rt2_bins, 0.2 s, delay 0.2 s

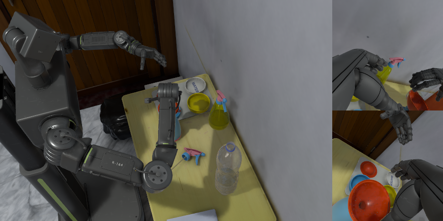R 458 4 946, 0 -1 -100, 25 97 -1, 81, tips 13 -21 97, 18 99 98, 3 99 100, -10 99 97, -24 97 79. L 446 193 971, -2 -98 -18, -100 1 0, 81, tips 13 10 103, 18 -89 104, 4 -88 105, -10 -88 102, -24 -85 87. Base. Camera 316 -849 2083, 9 58 -81, 96 -26 -8

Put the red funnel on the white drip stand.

0 128 128 119 128 128 128 0 128 129 129 128 127 129 128 129 128 128 128 128 128 128 128 128 128 128 128 128 128 88 128 122 128 128 135 128 128 133 128 128 134 128 129 134 130 128 128 128
